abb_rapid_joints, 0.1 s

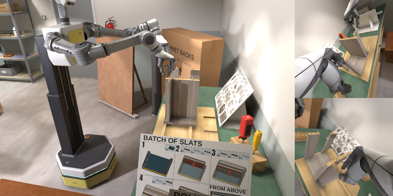R joints 74 53 -52 67 79 -65 4, 840 -325 1090, 0 0 -100, 91 41 0, 6, tips 16 35 134, 17 66 135, 7 47 80, -11 43 72. L joints 77 28 -50 83 62 -75 24, 763 -24 1100, 0 0 -100, -77 64 0, 67, tips 12 -9 134, 25 -93 135, 7 -93 136, -12 -93 132. Torso joints 861. Base. Camera 976 -1449 1509, -20 87 -45, 98 20 -3
T_ROB_R: MoveAbsJ [73.9,52.5,-52.2,67.2,79.4,-65.4,3.8], vmax, fine, tool0;
T_ROB_R: g_MoveTo 5.6;
T_ROB_R: Set_thumb [16.0,34.8,134.1];
T_ROB_R: Set_index [16.8,65.8,135.2];
T_ROB_R: Set_middle [6.8,47.4,80.5];
T_ROB_R: Set_ring [-10.5,43.5,71.6];
T_ROB_L: MoveAbsJ [76.7,27.7,-49.6,82.8,62.1,-75.0,24.1], vmax, fine, tool0;
T_ROB_L: g_MoveTo 67.5;
T_ROB_L: Set_thumb [11.8,-9.2,133.8];
T_ROB_L: Set_index [25.0,-92.9,135.4];
T_ROB_L: Set_middle [6.7,-92.8,135.5];
T_ROB_L: Set_ring [-11.6,-93.3,131.6];
Set_torso [861.4];
Set_base [0.0,0.0,0.0];

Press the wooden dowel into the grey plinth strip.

T_ROB_R: MoveAbsJ [73.6,52.2,-52.2,66.8,79.3,-65.0,3.5], vmax, fine, tool0;
T_ROB_R: g_MoveTo 6.1;
T_ROB_R: Set_thumb [15.9,34.3,134.8];
T_ROB_R: Set_index [16.3,66.2,135.3];
T_ROB_R: Set_middle [6.7,47.7,80.2];
T_ROB_R: Set_ring [-10.4,43.4,72.0];
T_ROB_L: MoveAbsJ [76.7,27.7,-49.6,82.7,62.1,-75.0,24.1], vmax, fine, tool0;
T_ROB_L: Set_thumb [12.1,-8.4,134.2];
T_ROB_L: Set_index [25.7,-92.2,135.4];
T_ROB_L: Set_middle [6.7,-92.7,135.5];
T_ROB_L: Set_ring [-11.5,-93.4,131.6];
Set_base [-0.1,0.0,0.0];
